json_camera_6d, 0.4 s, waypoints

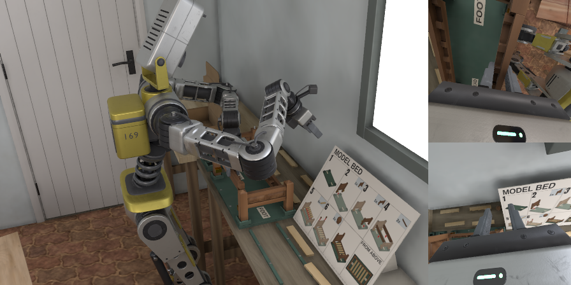R 323 -36 1426, 64 55 53, 36 39 -85, 36. L 68 107 1601, 5 89 44, -96 17 -22, 23. Base. Camera 933, -6 -90 -44
{"right": {"position": [0.323, -0.036, 1.426], "rotation": [0.677, -0.734, -0.052, 0.359, 0.391, -0.847], "gripper": 0.036}, "left": {"position": [0.068, 0.107, 1.601], "rotation": [0.271, 0.415, -0.868, -0.961, 0.168, -0.220], "gripper": 0.023}, "base": [0.000, 0.000, 0.000]}

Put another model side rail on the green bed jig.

{"right": {"position": [0.323, -0.036, 1.426], "rotation": [0.677, -0.734, -0.052, 0.359, 0.392, -0.847], "gripper": 0.036}, "left": {"position": [0.070, 0.136, 1.615], "rotation": [0.271, 0.411, -0.870, -0.961, 0.173, -0.217], "gripper": 0.001}, "base": [0.000, 0.000, 0.000]}
